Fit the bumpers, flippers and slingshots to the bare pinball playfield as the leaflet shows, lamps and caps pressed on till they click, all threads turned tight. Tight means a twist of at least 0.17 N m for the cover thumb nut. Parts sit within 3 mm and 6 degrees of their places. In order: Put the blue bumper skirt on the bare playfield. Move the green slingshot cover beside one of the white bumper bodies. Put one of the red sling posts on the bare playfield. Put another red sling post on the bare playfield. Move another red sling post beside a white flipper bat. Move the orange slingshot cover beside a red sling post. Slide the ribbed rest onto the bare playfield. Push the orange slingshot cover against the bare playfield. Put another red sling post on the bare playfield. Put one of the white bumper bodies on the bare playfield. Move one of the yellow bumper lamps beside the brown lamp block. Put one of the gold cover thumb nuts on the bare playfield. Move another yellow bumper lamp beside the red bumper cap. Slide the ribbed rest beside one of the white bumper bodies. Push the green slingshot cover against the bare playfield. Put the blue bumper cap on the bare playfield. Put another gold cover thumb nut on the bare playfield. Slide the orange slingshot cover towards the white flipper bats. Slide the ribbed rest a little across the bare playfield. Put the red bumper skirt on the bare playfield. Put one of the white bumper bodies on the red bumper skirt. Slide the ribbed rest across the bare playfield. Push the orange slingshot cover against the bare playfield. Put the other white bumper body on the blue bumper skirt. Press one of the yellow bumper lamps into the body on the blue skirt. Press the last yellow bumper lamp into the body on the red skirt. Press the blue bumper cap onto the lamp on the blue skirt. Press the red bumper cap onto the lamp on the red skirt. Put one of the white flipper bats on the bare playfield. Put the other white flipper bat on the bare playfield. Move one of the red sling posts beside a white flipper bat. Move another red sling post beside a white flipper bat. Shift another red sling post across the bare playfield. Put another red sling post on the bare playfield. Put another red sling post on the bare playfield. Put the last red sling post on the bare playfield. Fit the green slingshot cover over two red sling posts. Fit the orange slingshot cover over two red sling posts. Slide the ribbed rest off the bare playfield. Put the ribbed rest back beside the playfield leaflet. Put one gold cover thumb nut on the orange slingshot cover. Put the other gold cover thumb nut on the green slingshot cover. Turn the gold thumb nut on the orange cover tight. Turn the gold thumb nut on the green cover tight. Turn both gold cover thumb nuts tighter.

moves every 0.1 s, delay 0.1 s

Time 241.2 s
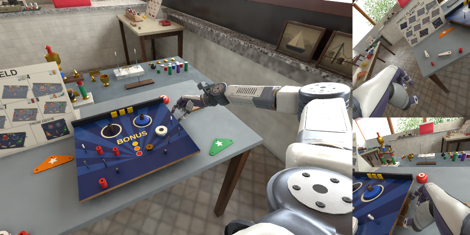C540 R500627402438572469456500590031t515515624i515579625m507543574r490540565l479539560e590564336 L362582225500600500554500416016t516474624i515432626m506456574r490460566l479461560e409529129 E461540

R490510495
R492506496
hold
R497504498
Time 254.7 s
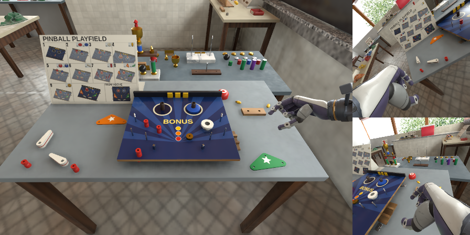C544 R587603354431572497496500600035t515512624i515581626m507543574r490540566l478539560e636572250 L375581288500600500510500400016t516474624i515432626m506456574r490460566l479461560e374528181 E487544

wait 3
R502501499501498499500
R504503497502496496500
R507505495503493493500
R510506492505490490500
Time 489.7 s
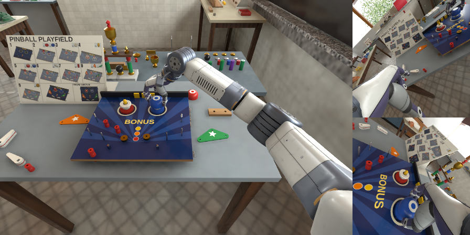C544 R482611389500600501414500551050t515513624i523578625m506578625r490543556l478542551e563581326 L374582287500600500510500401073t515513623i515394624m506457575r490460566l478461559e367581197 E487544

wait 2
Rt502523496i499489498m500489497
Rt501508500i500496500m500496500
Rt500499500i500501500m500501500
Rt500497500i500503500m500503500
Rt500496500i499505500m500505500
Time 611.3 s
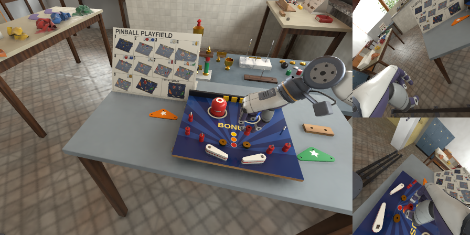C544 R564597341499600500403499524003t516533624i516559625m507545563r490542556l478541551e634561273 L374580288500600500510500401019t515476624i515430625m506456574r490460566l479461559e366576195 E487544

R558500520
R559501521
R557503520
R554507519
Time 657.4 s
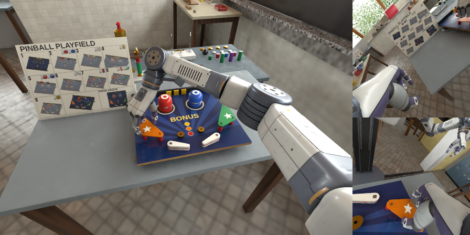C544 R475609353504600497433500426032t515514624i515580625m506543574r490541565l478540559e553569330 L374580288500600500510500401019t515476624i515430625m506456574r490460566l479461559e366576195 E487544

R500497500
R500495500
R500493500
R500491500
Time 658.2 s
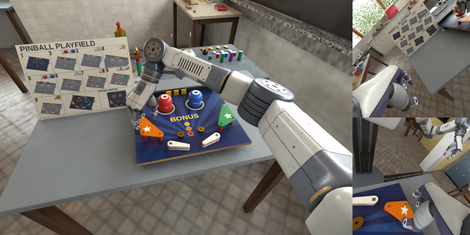C544 R475600353504600497433500426032t515514624i515580625m506543574r490541566l479540559e553565331 L374580288500600500510500401019t515476624i515430625m506456574r490460566l479461559e366576195 E487544

R500490500
hold
hold
R500500500
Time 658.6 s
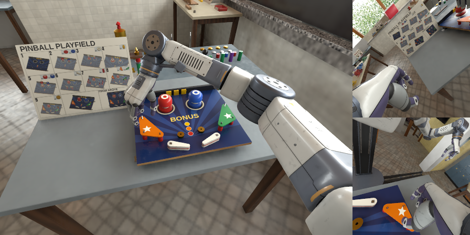C544 R475599353504600497433500426032t515514624i515580625m506543574r490541566l479540559e553564331 L374580288500600500510500401019t515476624i515430625m506456574r490460566l479461559e366576195 E487544

hold
B500499499
B500492494
B500478484
B500462472
B501449462
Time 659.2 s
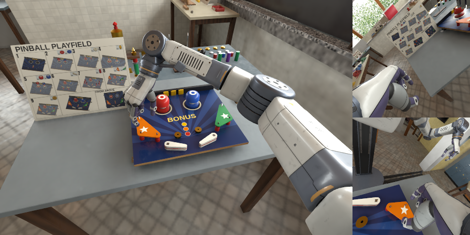C544 R476598353505600497433501426032t515514624i515580625m506543574r490541566l479540559e558564331 L374581288501600500510500401019t515476624i515430625m506456574r490460566l479461559e370576198 E487544

B503442457
B504440455
B505444458
B507454465
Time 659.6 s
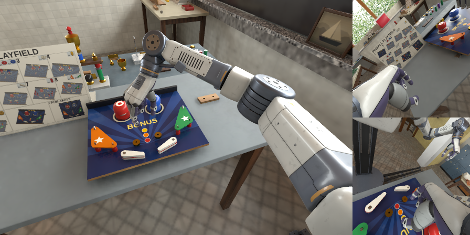C544 R475599353504600497433500426032t515514624i515580625m506543574r490541566l479540559e557564331 L374580288500600500510500401019t515476624i515430625m506456574r490460566l479461559e368575197 E487544

B506467475
B503482486
hold
hold
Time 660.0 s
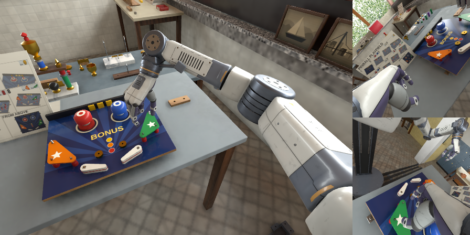C544 R475599353504600496433500426032t515514624i515580625m506543574r490541566l479540559e552564330 L374580288499600500510500401019t515476624i515430625m506456574r490460566l479461559e365575194 E487544

hold
hold
hold
hold
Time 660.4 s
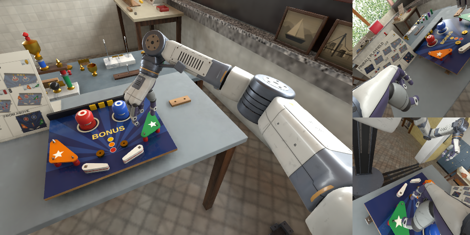C544 R475599353504600497433500426032t515514624i515580625m506543574r490541566l479540559e553564331 L374580288500600500510500401019t515476624i515430625m506456574r490460566l479461559e366576195 E487544

hold
hold
hold
hold
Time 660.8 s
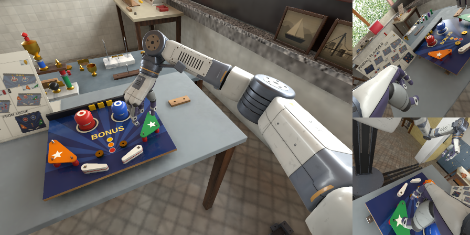C544 R475599353504600497433500426032t515514624i515580625m506543574r490541566l479540559e553564331 L374580288500600500510500401019t515476624i515430625m506456574r490460566l479461559e366576195 E487544

R501500504498505500500
R502500509495510501500
R505500517490520501500
R507501524487527502500
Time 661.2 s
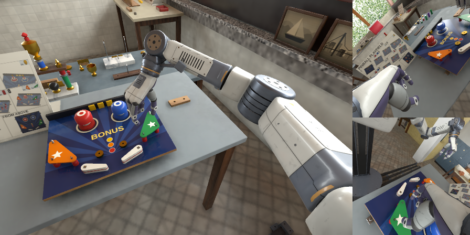C544 R476598356502599490424495435032t515514624i515580625m506543574r490541566l479540559e554565331 L374580288500600500510500401019t515476624i515430625m506456574r490460566l479461559e366576195 E487544

R508501528485532502500
R508501529484534503500
R509501528484534503500e520508498
R509501529484535503500e523507497
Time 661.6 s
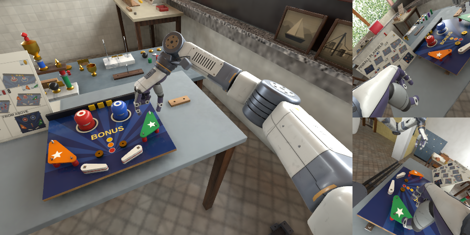C544 R479599365492596472406484471032t515514624i515580625m506543574r490541566l479540559e560569330 L374580288500600500510500401019t515476624i515430625m506456574r490460566l479461559e366576195 E487544

R509501528484534502500
R509502527484534502500
R509501527484534502500
R510501527484535503500
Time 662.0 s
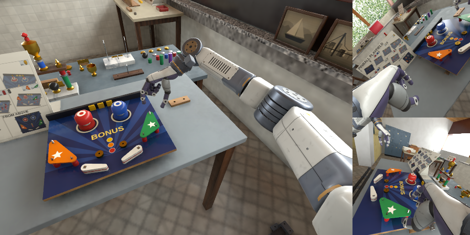C544 R482599375473588460404480520033t515514624i515580625m506543574r490541566l479540559e568572328 L374581288500600500510500401019t515476624i515430625m506456574r490460566l479461559e366576195 E487544

R510502525484535503500e527505494
R509503523484535503500
R507504519484534502500
R507507517484534502500
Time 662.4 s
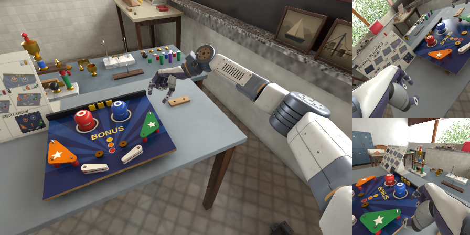C544 R484599385450577460426486565033t515514624i515580625m506543574r490541566l479540559e578574325 L374581288500600500510500401019t515476624i515430625m506456574r490460566l479461559e366576195 E487544

R507512517486530502500
R507519518488525502500
R505533517492516501500e500508498
R503544513e492517498
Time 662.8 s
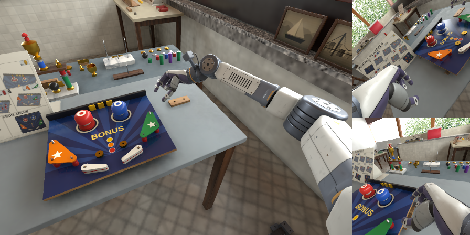C544 R487606393434568469457500591033t515514624i515580625m506543574r490541566l479540559e583575323 L374580288500600500510500401019t515476624i515430625m506456574r490460566l479461559e366576195 E487544

R501542507e490519498
R500529503e492515498
R500514500e497507498
R500505499e500503498
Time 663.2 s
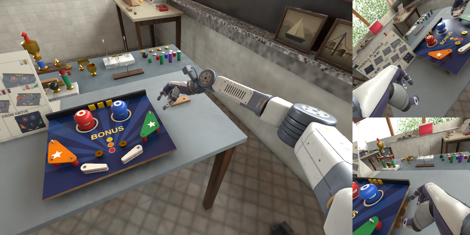C544 R487618395434568469458501591033t515514624i515580625m506543574r490541566l479540559e580581322 L374580288500600500510500401019t515476624i515430625m506456574r490460566l479461559e366575195 E487544

Re501500499
hold
hold
R496504499500500501500
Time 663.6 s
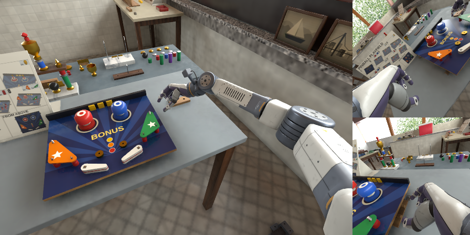C544 R487619394434568469459500591033t515514624i515580625m506543574r490541566l479540559e580581322 L374580288500600500510500401019t515476624i515430625m506456574r490460566l479461559e366576195 E487544

R492509497500500502500
R487516494499500503500
R484519493
R484518493499501502500
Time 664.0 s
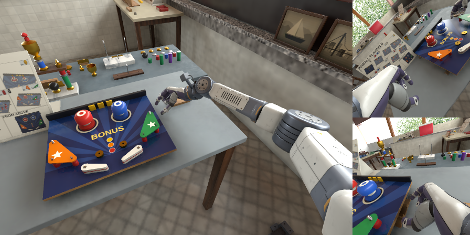C544 R482625392431566469459500591033t515514624i515580625m506543574r490541566l479540559e577585322 L374580288500600500510500401019t515476624i515430625m506456574r490460566l479461559e366576195 E487544

R486514494
R490509495
R492505496
hold
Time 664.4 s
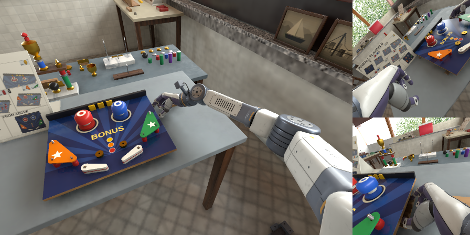C544 R478628391431565469459500591033t516514624i515580625m506543574r490541566l479540559e575587322 L374580288500600500510500401019t515476624i515430625m506456574r490460566l479461559e366576195 E487544

R497502499t499501500
hold
Rt498501500
hold
Rt499505500i500495500
hold
